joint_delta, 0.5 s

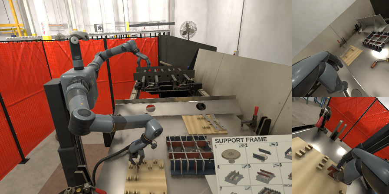R joints 16 79 -37 108 97 -101 -139, 353 -410 85, 1 0 -100, -98 21 -1, 3, tips 23 32 124, 25 60 124, 6 44 74, -13 40 66. L joints 74 101 -44 126 103 -69 28, 515 240 485, 0 -1 -100, -92 39 0, 45, tips 17 -16 123, 26 -78 125, 6 -77 125, -15 -78 121. Torso joints 867. Base. Camera 315 -1128 714, 14 93 -34, 98 -17 -5

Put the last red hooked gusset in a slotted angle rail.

R499494496496493504499497t501511497i499495498m500500500r500500500 Lt500500500i500499500m500500500r500500500 B500500500
